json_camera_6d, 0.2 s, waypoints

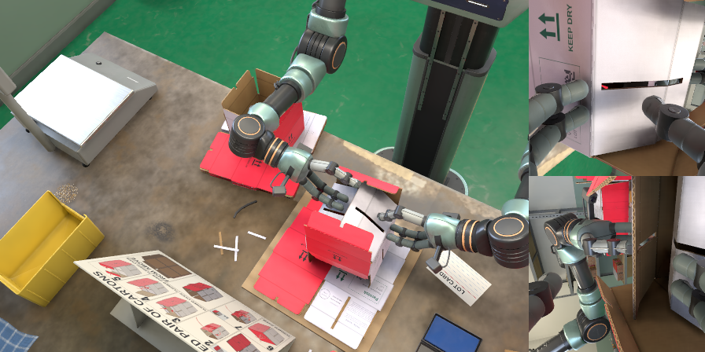R 165 32 984, 86 49 -11, -11 40 91, 88, tips 0 -53 146, 12 52 147, -12 52 148. L 260 101 1001, -72 -5 69, -52 -61 -59, 41, tips 0 29 145, 12 -30 146, -12 -30 146. Base. Camera 1151, -12 -51 -85
{"right": {"position": [0.165, 0.032, 0.984], "rotation": [-0.494, 0.773, -0.398, -0.109, 0.399, 0.911], "gripper": 0.088, "thumb": [0.000, -0.053, 0.146], "index": [0.012, 0.052, 0.147], "middle": [-0.012, 0.052, 0.148]}, "left": {"position": [0.260, 0.101, 1.001], "rotation": [-0.455, 0.790, -0.412, -0.525, -0.611, -0.593], "gripper": 0.041, "thumb": [0.000, 0.029, 0.145], "index": [0.012, -0.030, 0.146], "middle": [-0.012, -0.030, 0.146]}, "base": [0.000, 0.000, 0.000]}

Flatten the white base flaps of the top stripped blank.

{"right": {"position": [0.161, 0.028, 0.981], "rotation": [-0.486, 0.778, -0.398, -0.132, 0.385, 0.914], "gripper": 0.103, "thumb": [0.000, -0.060, 0.146], "index": [0.012, 0.059, 0.146], "middle": [-0.012, 0.059, 0.147]}, "left": {"position": [0.260, 0.101, 1.001], "rotation": [-0.455, 0.789, -0.412, -0.527, -0.612, -0.589], "gripper": 0.048, "thumb": [0.000, 0.033, 0.145], "index": [0.012, -0.031, 0.147], "middle": [-0.012, -0.032, 0.146]}, "base": [0.000, -0.001, 0.000]}
